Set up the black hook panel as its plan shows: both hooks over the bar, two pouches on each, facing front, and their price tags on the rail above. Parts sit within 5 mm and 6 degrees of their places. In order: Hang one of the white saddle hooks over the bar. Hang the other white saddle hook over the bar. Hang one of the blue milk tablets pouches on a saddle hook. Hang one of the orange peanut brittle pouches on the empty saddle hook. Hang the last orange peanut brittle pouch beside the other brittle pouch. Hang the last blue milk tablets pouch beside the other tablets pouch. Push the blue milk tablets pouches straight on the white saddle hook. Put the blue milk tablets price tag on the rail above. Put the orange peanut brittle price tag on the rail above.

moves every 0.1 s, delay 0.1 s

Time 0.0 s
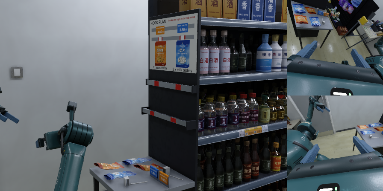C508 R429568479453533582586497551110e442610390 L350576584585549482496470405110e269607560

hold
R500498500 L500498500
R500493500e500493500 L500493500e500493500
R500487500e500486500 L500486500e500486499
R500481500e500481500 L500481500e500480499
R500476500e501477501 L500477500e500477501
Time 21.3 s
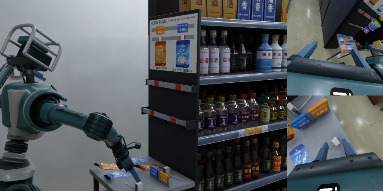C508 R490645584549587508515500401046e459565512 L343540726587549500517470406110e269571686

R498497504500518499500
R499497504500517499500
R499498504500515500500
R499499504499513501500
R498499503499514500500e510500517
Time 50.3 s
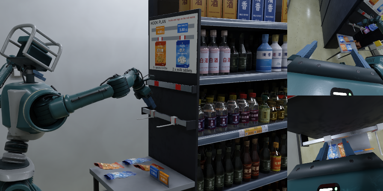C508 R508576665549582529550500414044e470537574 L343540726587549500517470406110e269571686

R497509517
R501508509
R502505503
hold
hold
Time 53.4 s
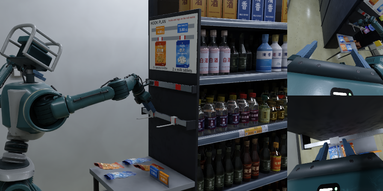C508 R508581671550582529551499414051e470539580 L343540726587549500517470406110e269571686

R483495506500499501540
R474500513499499501540
R465505519499499501537e492493518
R462514524
R465525525499500501500
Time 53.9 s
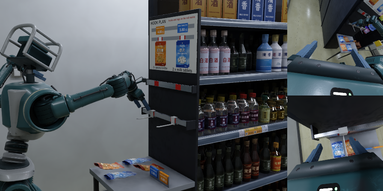C508 R494581677548583529552500415096e467537587 L343540726587549500517470406110e269571686

R472536521499500502500
R480543517
R488549511500499501500
R494551505
R499552498500499501500e502522504
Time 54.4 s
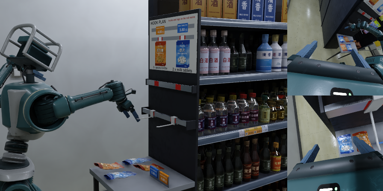C508 R482606686546584528553500415110e465549596 L343540726587549500517470406110e269571686

R503551493e504523498
R507549487e506524494
R508548483500500501500
R509545480
R509540479499500501500
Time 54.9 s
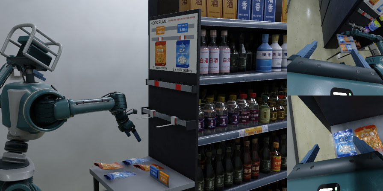C508 R485631680544585529554501416110e468561592 L343540726587549500517470406110e269571686

R507530482
R505520487
R504515494500499500500
R502513498
R502508500
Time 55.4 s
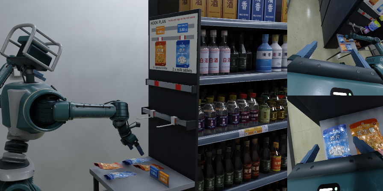C508 R488645673543586528554500416110e469568588 L343540726587549500517470406110e269571686

hold
hold
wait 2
R502510503500501500500
R504521506499501500500
R505526506
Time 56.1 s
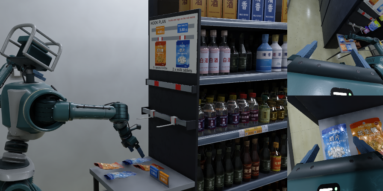C508 R489649674543586528554500416110e467571591 L343540726587549500517470406110e269571686

R506524505500501500500
R505521504
R504517503
R502509501
R501502501
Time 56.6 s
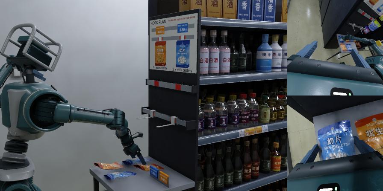C508 R491658676543586527553500415110e465577594 L343540726587549500517470406110e269571686

hold
R500500500
hold
hold
R501501500500500500460
R501501500500500500460
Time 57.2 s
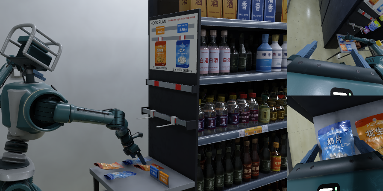C508 R491659676544586527553500415108e465577594 L343540726587549500517470406110e269571686

R500501499500500500460
R500501499500500500490
R500501500500500500490
R500501501500500500490
R500501501500500500490
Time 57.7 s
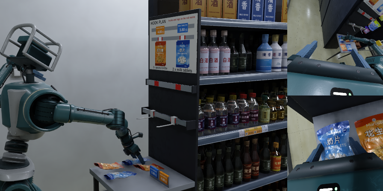C508 R491659676544586527553500415075e465577594 L343540726587549500517470406110e269571686

R500501500500500500490
R500501500500500500490
R500501500500500500490
R501501500500500500490
R501501500500500500490
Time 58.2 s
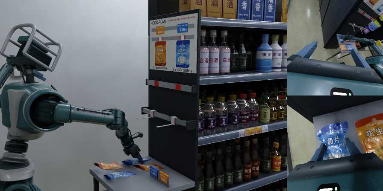C508 R491659676544586527553500415062e465577594 L343540726587548500517470406110e269571686

R500501500500500500490
R500501500500500500490
hold
hold
hold
hold
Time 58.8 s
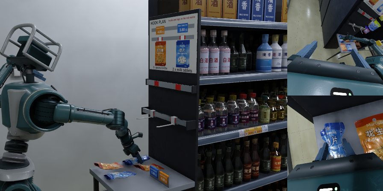C508 R491659676544586527553500415046e465577594 L343540726587549500517470406110e269571686

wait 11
R500490500500500499500
R500478500501500498500
R499472501503500495500
R497474500504501493500
R496476499504501493500
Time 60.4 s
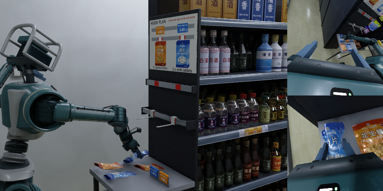C508 R490649676550581530553499415046e467572591 L343540726587549500517470406110e269571686

R496478496504501493500
R494477490506501490500
R493474482507501486500
R496476472508501484500
R501478464509502484500
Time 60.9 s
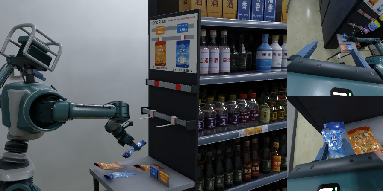C508 R487635668566564538551498414046e471566583 L343540726587548500517470406110e269571686

R507481457509502485500e509495466
R512482453508501485500e508494461
R516483451507501486500
R519483451507502487500
R520482453507502488500e499506447
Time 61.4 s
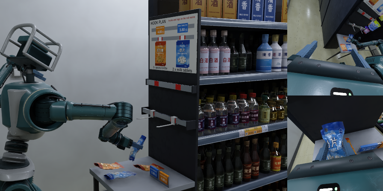C508 R494625642581538544548499412046e475564560 L343540726587548500517470406110e269571686

R521480454506501488500e494510441
R521478454506501488500e489508441
R521475456507501487500
R520472459508501486500e482504451
R519471464508502485500
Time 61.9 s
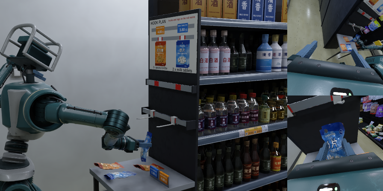C508 R505612618588511546546500411046e468567529 L343540726587548500517470406110e269571686

R514477475507502487500
R510483487505501490500
R509489497504500493500
R510493502503500496500
R506497503501501498500
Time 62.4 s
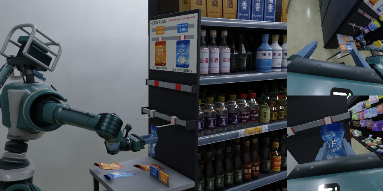C508 R512603611589492545545500411046e465567522 L343540726587549500517470406110e269571686

hold
hold
R500499500
hold
hold
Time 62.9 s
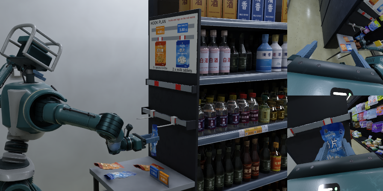C508 R512603611589492544544500410046e466567523 L343540726587549500517470406110e269571686

hold
hold
hold
hold
hold
hold
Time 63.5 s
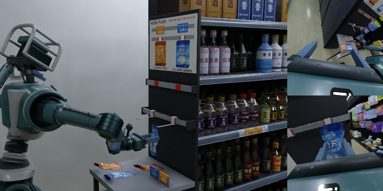C508 R512603611589492544544500410046e466567523 L343540726587549500517470406110e269571686

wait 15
R501500500
R506500501
R511500502
R512500504
R511501505500499500500
R509501506501497499500
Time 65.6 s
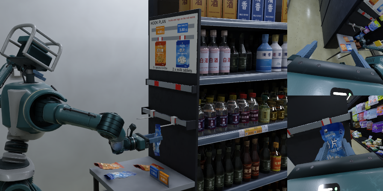C508 R517603613589492545545500411046e467567525 L343540726587549500517470406110e269571686

R508501505501495499500
R508501505501494499500
R508501506501493499500
R509501507501491498500
R511500508502490498500
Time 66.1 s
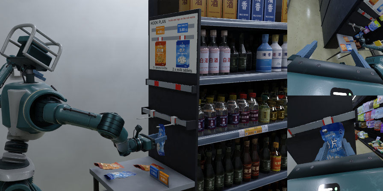C508 R522603617582488555556501417046e466567525 L343540726587549500517470406110e269571686

R511500508502490498500e502496503
R510499509502490498500e502496503
R511498509502490498500
R511500508502490498500
R511499508502489498500
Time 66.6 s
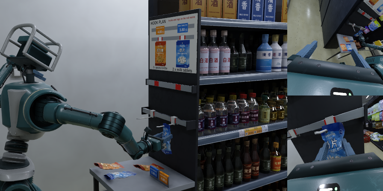C508 R528603621570483570571501429046e468567527 L343540726587549500517470406110e269571686

R510499509502489498500
R510499509502490498500
R510500508502491498500
R509499507501492498500
R507499505501493499500
